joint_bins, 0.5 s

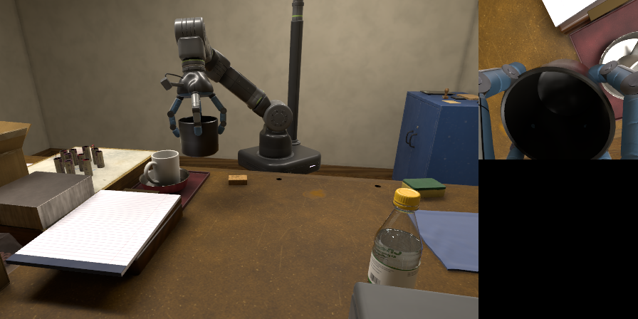R joints -60 -52 -82 80 131 -87 -5, 269 -475 203, 25 -9 -96, -86 44 -26, 100, tips 0 -58 146, 55 1 147, 0 58 147, -54 1 147. Camera 979 -807 404, -79 51 -34, 55 84 -1

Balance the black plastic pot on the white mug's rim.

150 118 125 104 124 114 84 144 128 128 128 128 129 128 128 128 128 128 129 128
